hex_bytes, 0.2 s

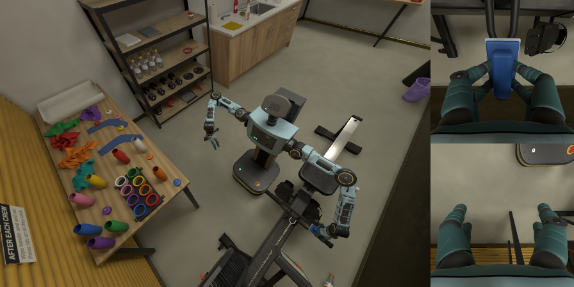R -88 1098 746, 0 100 0, 70 0 -71, 112, tips 19 -66 131, 19 66 131, -19 66 131, -19 -66 131. L 651 1259 84, 0 100 1, 71 -1 70, 23, tips 19 20 130, 19 -19 131, -19 -19 131, -19 20 131. Base. Camera 1869, -4 83 56, 100 5 0

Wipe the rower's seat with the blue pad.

800800800800800800000800800800800800800800800800800800800800800800800800800EE1800800800800800800800800800800800800800800800
